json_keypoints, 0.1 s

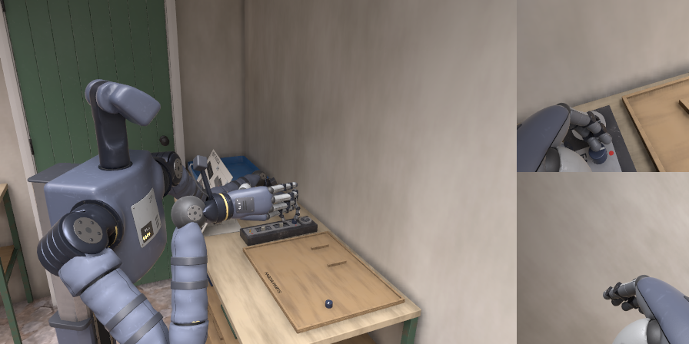R 432 16 509, 21 97 -14, 97 -19 11, 96, tips 15 -12 123, 21 106 124, 4 106 125, -13 107 122, -28 104 102. L 423 717 76, 25 -34 -91, -82 -58 -1, 44, tips 15 -17 125, 24 -76 126, 7 -76 124, -10 -40 66, -22 -39 59. Base. Camera 555 -852 871, -16 92 -35, 98 17 0
{"right": {"points": [407.0, -100.4, 525.0, 375.2, 27.0, 502.0, 488.3, 4.8, 515.1], "thumb": [14.9, -12.0, 123.1], "index": [21.1, 105.6, 124.2], "middle": [3.9, 106.3, 125.3], "ring": [-12.5, 106.7, 121.6], "little": [-28.1, 104.4, 102.2]}, "left": {"points": [392.3, 758.3, 184.6, 396.5, 698.8, 75.7, 448.9, 735.9, 76.4], "thumb": [14.8, -17.1, 124.6], "index": [24.0, -76.3, 125.6], "middle": [6.8, -76.2, 124.4], "ring": [-9.9, -39.9, 65.6], "little": [-21.7, -38.9, 59.3]}, "base": [0.0, 0.0, 0.000]}

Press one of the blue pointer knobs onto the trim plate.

{"right": {"points": [407.4, -99.6, 524.8, 375.6, 27.8, 501.7, 488.7, 5.6, 514.9]}, "left": {"points": [392.6, 757.9, 174.5, 395.7, 697.9, 65.7, 448.5, 735.4, 65.8], "thumb": [14.9, -17.2, 124.6], "index": [24.0, -76.4, 125.6], "middle": [6.5, -76.5, 125.0], "ring": [-9.9, -39.5, 65.0], "little": [-21.5, -38.8, 59.3]}, "base": [0.2, 0.0, 0.000]}
